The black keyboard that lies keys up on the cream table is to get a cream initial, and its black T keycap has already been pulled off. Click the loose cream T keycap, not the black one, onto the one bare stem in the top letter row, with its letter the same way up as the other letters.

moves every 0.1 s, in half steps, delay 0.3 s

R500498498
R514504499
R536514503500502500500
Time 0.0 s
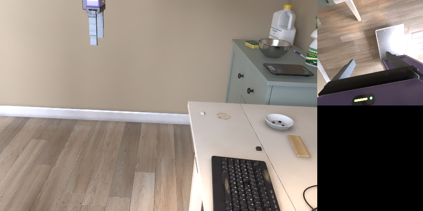C525 R447571537500600500498500400110e529510515

R562526505500506500500
R584534508500508500492
R594540509500510498500
R595540511500512498485
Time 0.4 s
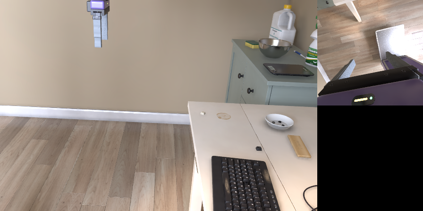C525 R452574538500600500497500400110e532511513

R597540511500514498500
R597540511502514498493e543522431
R597540511502514498500
R595542511500516498494
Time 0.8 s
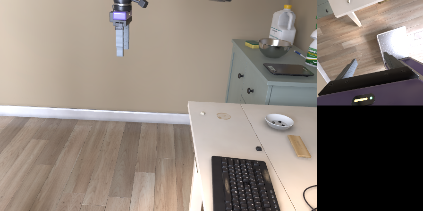C525 R473583541500600499488499401095e544514499

R597542513500516498500
R597542511500516498493
R595542511500518498500
R593544513500518498492
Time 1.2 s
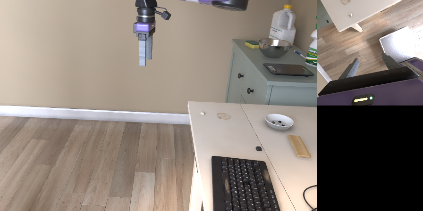C525 R494593544501600500477500403082e552518485

R593546511500516498500
R593546511500516498492e504522472
R593546511500516498500
R591550511500516498497
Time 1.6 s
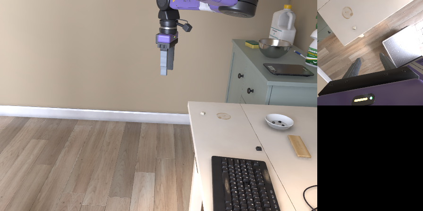C525 R515603547502600499465499406067e556521476

R590554509500516498500
R586560507500514498500
R572558502502510498500
R554550498
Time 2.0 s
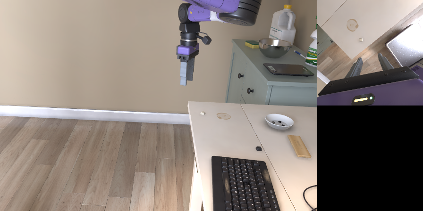C525 R536614550502600498453499412056e556525472

R534540497
R518528495
R508516495
R502508496500500498500
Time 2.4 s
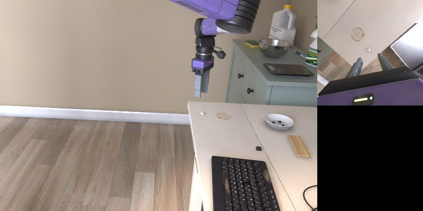C525 R550627550502600498448499415056e555531471

hold
R498498500
hold
hold
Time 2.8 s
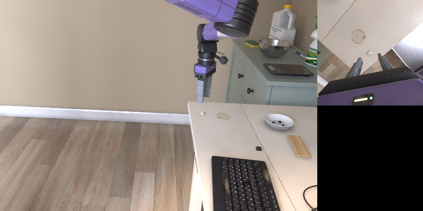C525 R552631550503600498448500414056e554533471

hold
hold
R498496498
R498494498
R498494498
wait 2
R500498498500500498492
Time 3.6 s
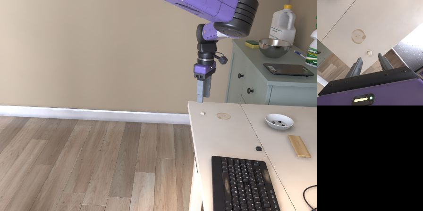C525 R552630550503600498448500414056e554533471

R502506498495502492500
R502516500489504485485
R502520500486506479500
R504518498486508475494
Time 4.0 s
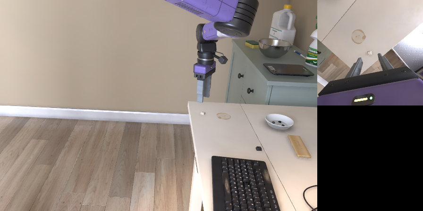C525 R552631550504600498448500415048e554533471

R504516498484508475500
R504514496484506477497
R504512496486506479500
R506510494487506481500
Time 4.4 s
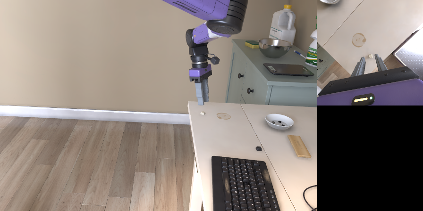C525 R553635550520597487444500417035e550533480

R504510494493504487500
R505510492496500494500
R505506492
R502502496500500500500
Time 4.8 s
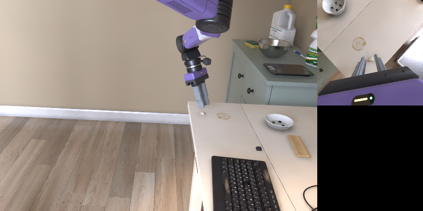C525 R554639549532591476440500420032e543535491

hold
hold
hold
R498504498500500500496
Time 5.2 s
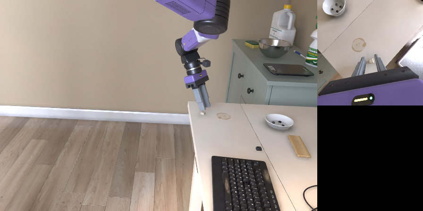C525 R555640548534591475440500420032e541536492

R500512498500498500493
R500514498
R500512500
R498510500
R498506498
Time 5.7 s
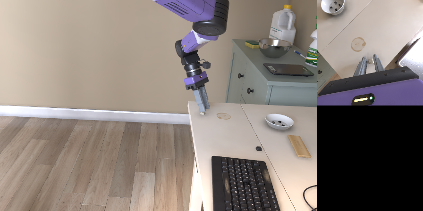C525 R555643548534591475441500419025e540537492

hold
hold
R500498498500500500487
hold
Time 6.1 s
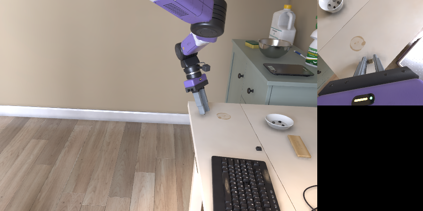C525 R555645548534591475441500419025e539538493

hold
R498496500
hold
R498496498502500500496
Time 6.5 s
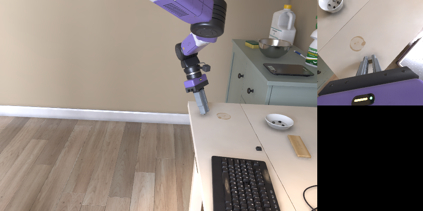C525 R555645548534591475441500419015e539539493

hold
hold
hold
R500482496
R501466488500502500500
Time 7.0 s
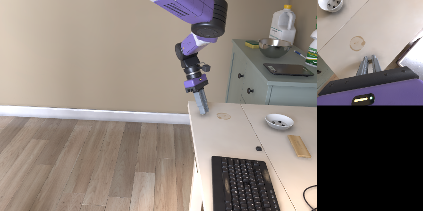C525 R555645548534591475441500419015e540538492

R505456464500506500500e533484464
R507456438498512500500
R508464416500518500500
R509472402500524500500
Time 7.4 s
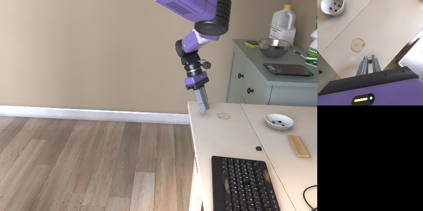C525 R556641547534591475440500420015e542536491

R512480395498528500500
R510486392498528500500
R510490392498528500500
R510492392498530500500e521502407
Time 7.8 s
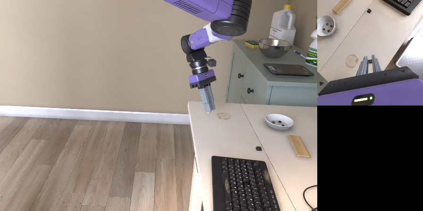C525 R558634528530591471429501430015e552533476

R510494392500532502500e515504405
R510494392500530502500e509502402
R510494394498530500500
R510496394498530500500
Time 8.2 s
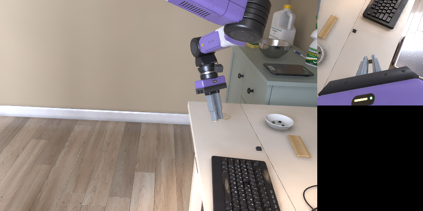C525 R560632505523591465415501447015e558532457

R510498394500530500500
R510498394500530500500
R510498396500530500500
R510500396498530500500e481496412
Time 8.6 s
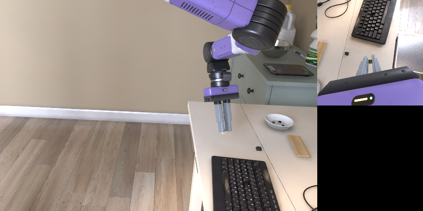C525 R563632482514591460406500467015e559532436

R508500396498530500500
R510502396500528500500
R510504396500526500500
R510508400500524500500
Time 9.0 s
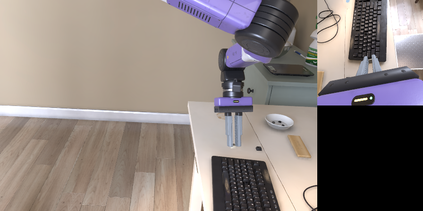C525 R565632459505591458401500489015e557530415

R509510414500518500500
R507514434500512500500e475502460
R503516460e482510479
R502516478
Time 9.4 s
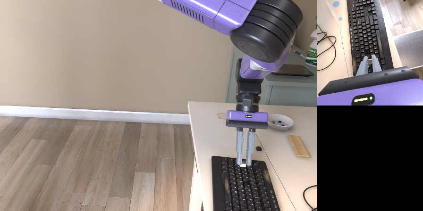C525 R568634437497591458400500509015e551527398

R501510490
R500504498
hold
hold
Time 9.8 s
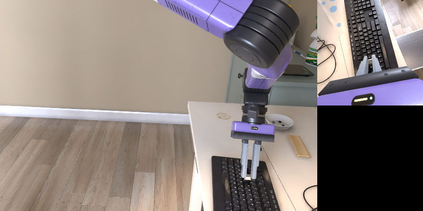C525 R569638429495591458401500512015e547528392

hold
hold
hold
R500500504
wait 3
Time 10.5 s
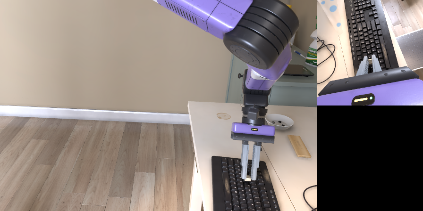C525 R569638429495591458401500512015e546529392

R498504500500502500500
R496510500
R496512500
R500508500
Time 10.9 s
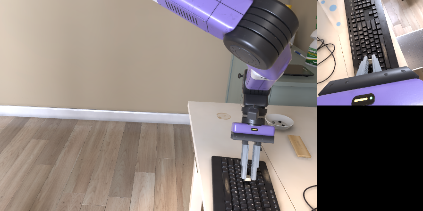C525 R569639430495591458401500512015e547529392

R500504500
R500500500500502500510
R500498500500502500504
R500498500500500500511
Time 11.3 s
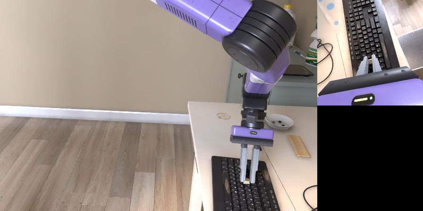C525 R569641430495591458401500513015e546531393

R498494500
R498488500
hold
R500494500
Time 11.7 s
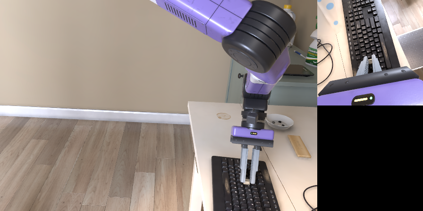C525 R569641430494591458401500514015e546531393

hold
hold
hold
hold
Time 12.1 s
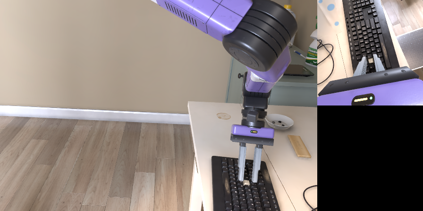C525 R569640430494591458401500513026e546530393

hold
hold
hold
R498498498
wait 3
R510494499499500490500
R518492497496500480500
R518492495496500476500
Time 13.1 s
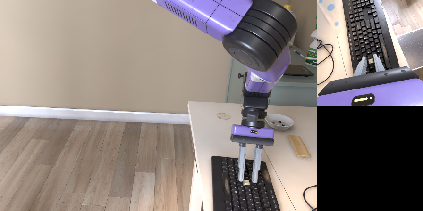C525 R569640430494591458401500513026e546530393

R516494497498500476500
R512496497498500480500
R508500499497500486500
R504504500
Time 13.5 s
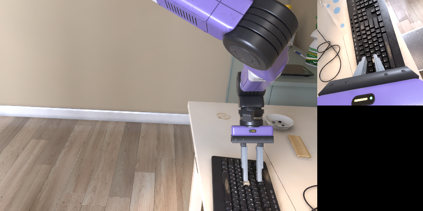C525 R572639429507590456402514513026e546529392

R500508500
R498508500
R498508500
R498508500
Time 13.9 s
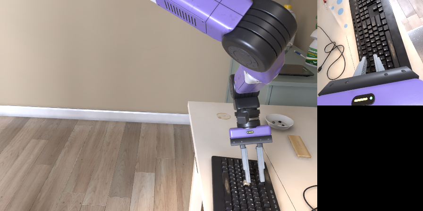C525 R574640429515588455404523513026e546530392

R498510500
hold
R498510500
hold
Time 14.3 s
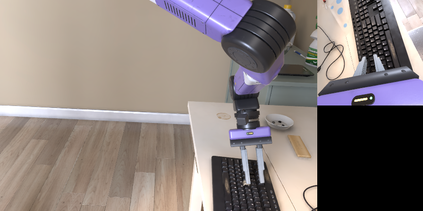C525 R574641429514588455403523513026e546531393

hold
R498492500
R498470500502500500517
R496446498510498507500e491464463
R492434497519498513536
R488438497525498518500
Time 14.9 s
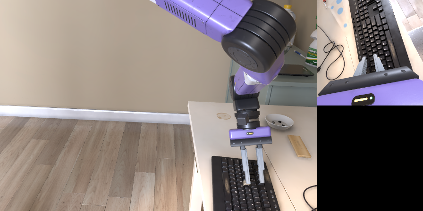C525 R574640429514588455403522513026e546530393

R484448499525498520508
R482460501521498518500
R482468501515498513500
R486478501510500507500
